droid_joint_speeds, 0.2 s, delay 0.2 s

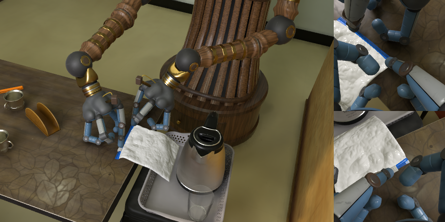R joints 5 39 -6 43 43 -71 56, 866 -110 18, 24 60 -76, 44 -77 -47, 16, tips 0 -1 179, 34 0 132, 0 35 132, -34 0 132. L joints 17 24 -57 79 23 -52 131, 753 -105 18, 48 -43 -76, -8 -89 46, 16, tips 0 1 179, 34 0 132, 0 -35 132, -35 0 132. Torso joints 184. Camera 1538 280 842, -71 -25 -66, -38 92 6

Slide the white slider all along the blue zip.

[-0.04, 0.16, 0.03, -0.29, 0.02, 0.15, -0.04, 0.93, 0.000, 0.000, 0.000, 0.000, 0.000, 0.000, 0.000, 0.000, 0.000, 0.000, 0.000, 0.000, 0.00, 0.00, 0.00, 0.00, 0.00, 0.00, 0.00, 0.93, 0.000, 0.000, 0.000, 0.000, 0.000, 0.000, 0.000, 0.000, 0.000, 0.000, 0.000, 0.000, 0.000]
